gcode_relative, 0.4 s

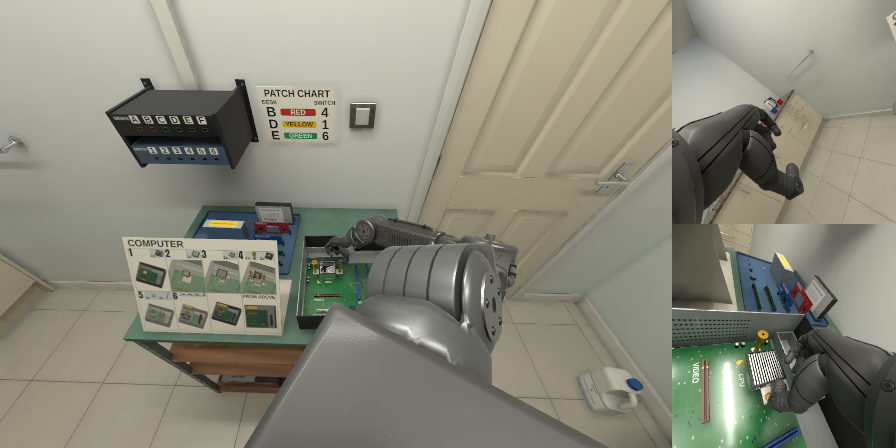R 338 -498 93, 0 26 -97, 97 -23 -6, 14, tips 14 21 90, 15 59 92, 6 36 62, -8 34 56, -18 33 50. L 530 300 378, 41 8 -91, -90 15 -40, 28, tips 13 -11 91, 13 -67 92, 5 -36 62, -8 -34 55, -18 -33 50. Base. Head -60 46. Camera 92 -71 772, 35 -61 -72, -87 -50 0

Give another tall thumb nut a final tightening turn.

T1 G91 G1 X-8.1 Y-3.4 Z-1.1 A-0.8 B-1.9 C5.3 S14.6
T2 G91 G1 X0.0 Y0.0 Z0.0 A0.0 B0.0 C0.0 S28.5
